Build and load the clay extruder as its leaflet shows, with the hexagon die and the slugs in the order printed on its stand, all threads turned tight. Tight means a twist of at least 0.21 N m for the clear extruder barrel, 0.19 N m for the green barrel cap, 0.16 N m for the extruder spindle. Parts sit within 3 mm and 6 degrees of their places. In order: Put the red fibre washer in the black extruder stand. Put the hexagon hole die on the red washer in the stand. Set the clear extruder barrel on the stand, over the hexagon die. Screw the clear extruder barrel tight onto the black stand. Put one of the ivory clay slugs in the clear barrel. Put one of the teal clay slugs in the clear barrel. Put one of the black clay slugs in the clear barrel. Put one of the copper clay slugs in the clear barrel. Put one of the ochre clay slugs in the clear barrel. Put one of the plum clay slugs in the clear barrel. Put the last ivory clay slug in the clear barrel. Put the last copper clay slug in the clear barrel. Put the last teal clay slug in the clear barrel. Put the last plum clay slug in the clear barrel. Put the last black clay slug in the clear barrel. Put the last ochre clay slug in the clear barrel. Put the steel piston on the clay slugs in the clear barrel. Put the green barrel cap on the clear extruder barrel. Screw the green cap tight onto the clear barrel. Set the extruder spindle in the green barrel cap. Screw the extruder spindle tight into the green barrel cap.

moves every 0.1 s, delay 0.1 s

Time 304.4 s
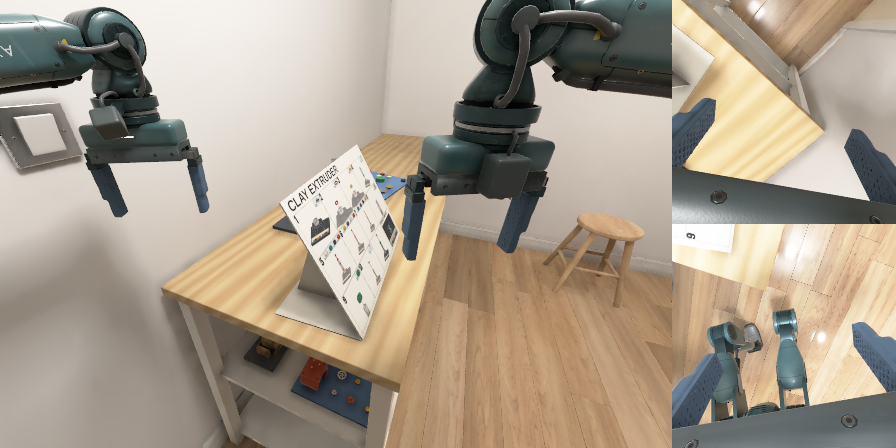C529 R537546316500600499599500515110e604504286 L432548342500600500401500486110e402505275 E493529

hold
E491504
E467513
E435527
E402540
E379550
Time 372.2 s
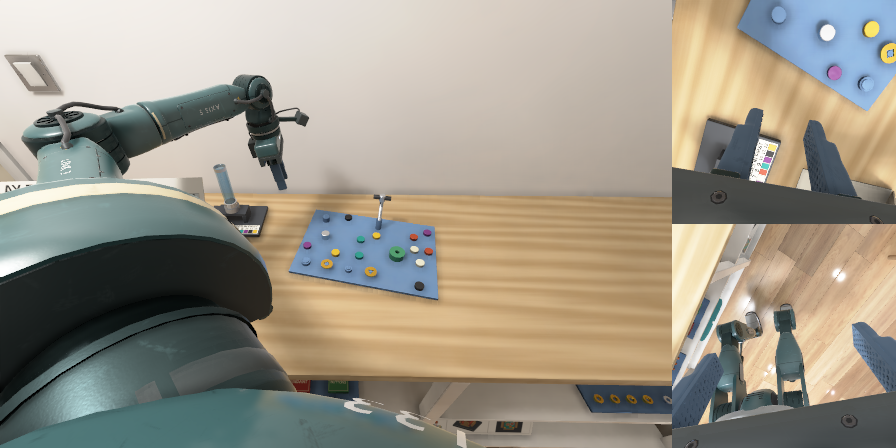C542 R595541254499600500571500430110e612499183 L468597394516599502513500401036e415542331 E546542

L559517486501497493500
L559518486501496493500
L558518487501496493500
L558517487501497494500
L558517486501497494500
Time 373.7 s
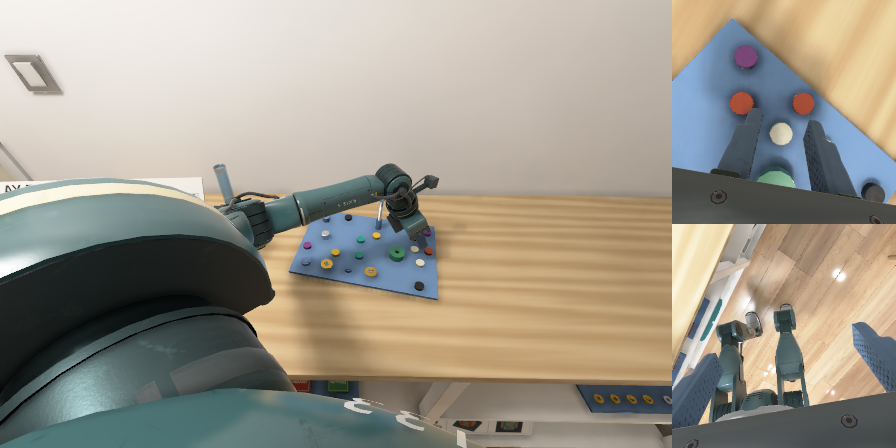C542 R595541254499600500571500430110e612499183 L552628376545588513529500404036e460580336 E546542

hold
hold
L500507500
L500513499
L500513499
L500509500500500500477
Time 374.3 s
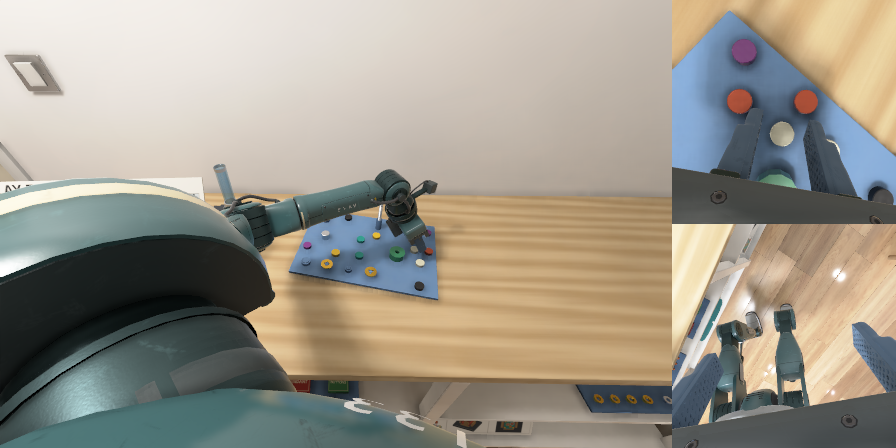C542 R595541254499600500571500430110e612499183 L552631376545588513529500404036e460581336 E546542

L500505500
hold
hold
L500498500
L499487500
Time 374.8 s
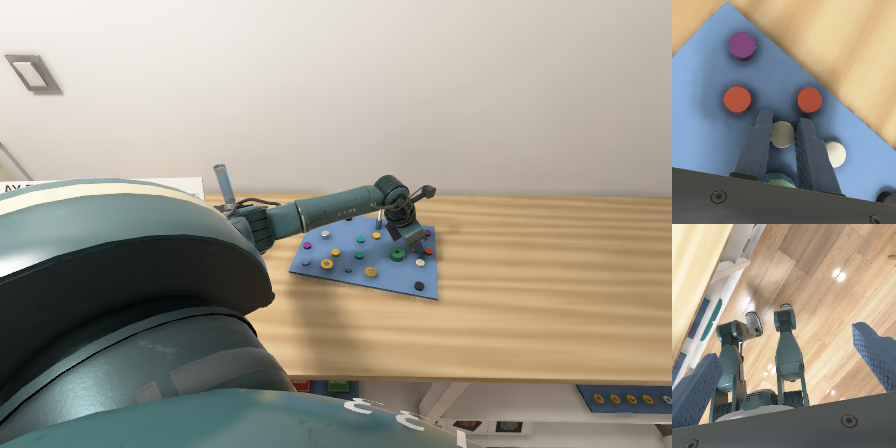C542 R595541254499600500571500430110e612499183 L552633376545588513529500404021e460582335 E546542

L494474501500499500490
L478469504500496500500
L461469508500493500500
L451472510500491500500
L447475510500490500500
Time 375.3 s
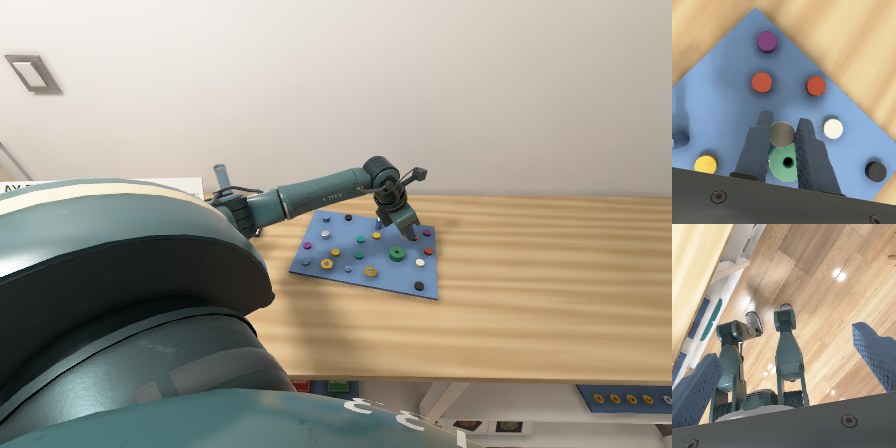C542 R595541254499600500571500430110e612499183 L542620377544588517535500406020e450577337 E546542

L445477510499490500500
L445477511499490500500
L445476511500490500500
L445477511500490500500
L445478510499490500500
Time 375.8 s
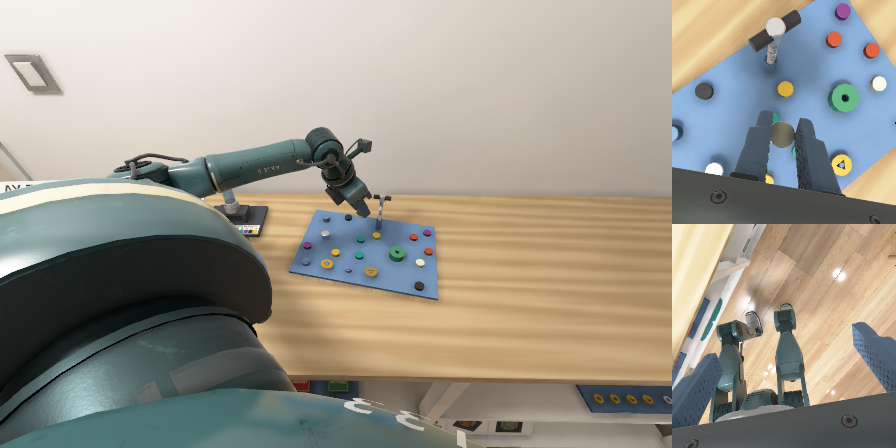C542 R595541254499600500571500430110e612499183 L512607382540588525553500415020e424559334 E546542

L445479510499490500500
L444481511500490501500e482422479
L443483511500491501500e489436476
L442485511500491500500e489456474
L441488511500490500500e490469475
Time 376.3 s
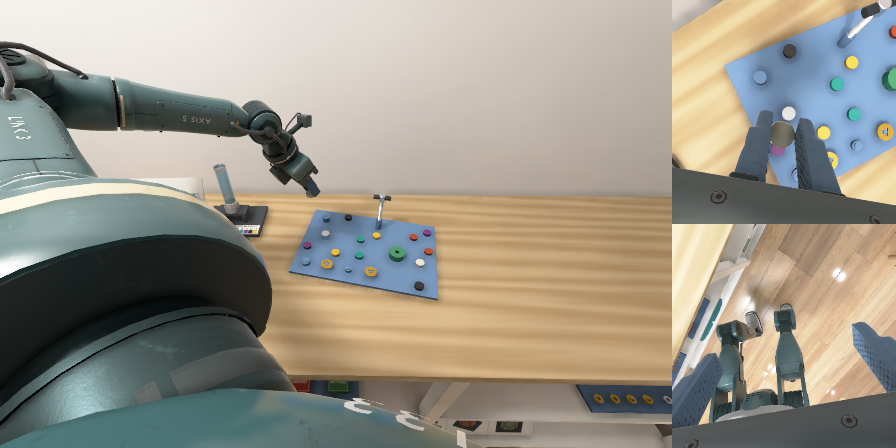C542 R595541254499600500571500430110e612499183 L477595388534588532569500428020e409516320 E546542

L441490512500490500500e490480477
L441491511500490501500e489488479
L441492511500490501500
L441492511500490500500
L444492510499490500500
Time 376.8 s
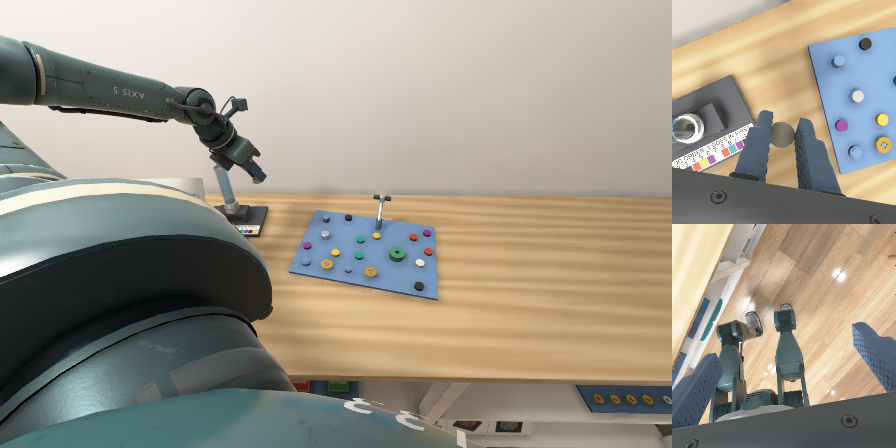C542 R595541254499600500571500430110e612499183 L444589393527588538582500442020e403510308 E546542

L448492509500491501500
L460494507500494501500
L474496505500496500500
L488499503
hold
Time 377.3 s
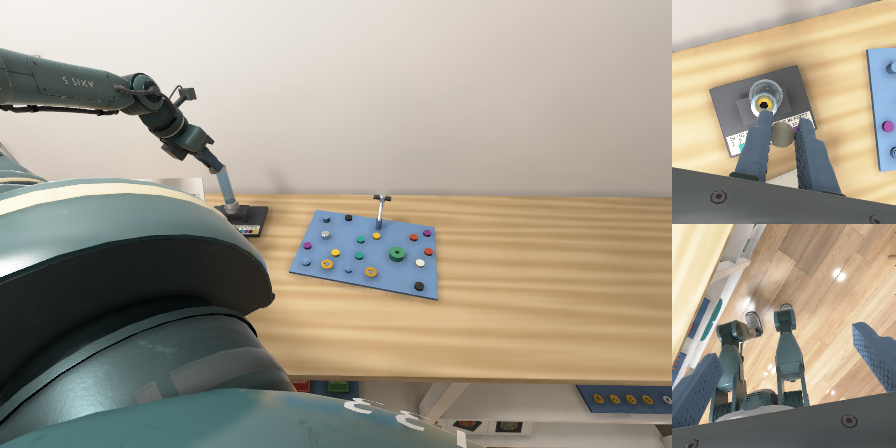C542 R595541254499600500571500430110e612499183 L423586397523588541588500453020e401511305 E546542

L500500500
hold
L500500501
L502500511
L505501520
L505504520
